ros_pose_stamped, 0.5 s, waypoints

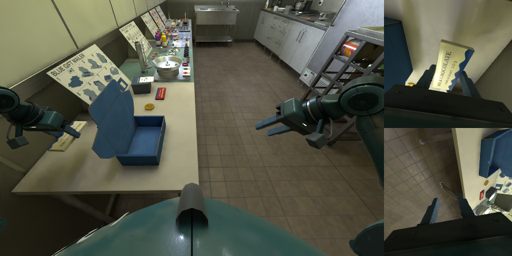R 412 -234 200, 37 43 -82, 6 87 48, 43. L 443 455 140, 30 0 -95, 2 100 0, 58. Base. Head 0 46. Camera 110 1 515, 70 0 -72, 0 -100 0
right_pose: {position: {x: 0.4117, y: -0.2339, z: 0.2004}, orientation: {x: 0.073, y: 0.952, z: 0.241, w: 0.175}}
right_gripper: {position: 0.0433}
left_pose: {position: {x: 0.4426, y: 0.4552, z: 0.1402}, orientation: {x: 0.009, y: 0.988, z: 0.001, w: 0.153}}
left_gripper: {position: 0.0581}
base: {forward: 0.0000, left: 0.0000, turn_left: 0.000}
head: {pan: 0.000, tilt: 0.798}

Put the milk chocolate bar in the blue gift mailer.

right_pose: {position: {x: 0.4118, y: -0.2344, z: 0.2001}, orientation: {x: 0.073, y: 0.952, z: 0.241, w: 0.175}}
left_pose: {position: {x: 0.4428, y: 0.4548, z: 0.1406}, orientation: {x: 0.009, y: 0.988, z: 0.001, w: 0.154}}
left_gripper: {position: 0.0551}
base: {forward: 0.0054, left: -0.0220, turn_left: 0.053}
